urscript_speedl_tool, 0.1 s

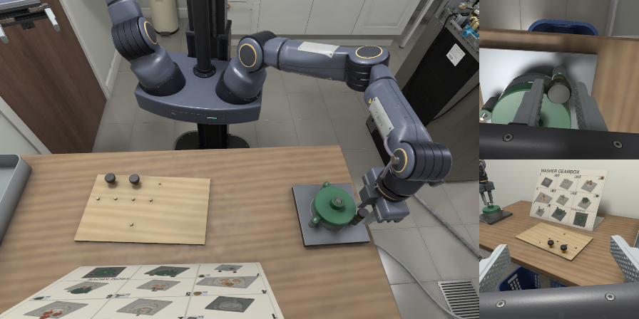R -521 411 669, 58 12 -81, -81 -4 -59, 110. L 333 600 267, 0 100 1, 5 1 -100, 32. Base. Camera 1543, 4 82 57, 100 -5 0

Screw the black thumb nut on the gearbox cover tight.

speedl(in_tool([0.000, 0.000, 0.000, 0.00, 0.00, 0.00]), a=5) # right
rq_move(0) # right
speedl(in_tool([0.000, 0.000, 0.000, 0.00, 0.00, 0.00]), a=5) # left
rq_move(254) # left
set_base([0.000, 0.000, 0.00])
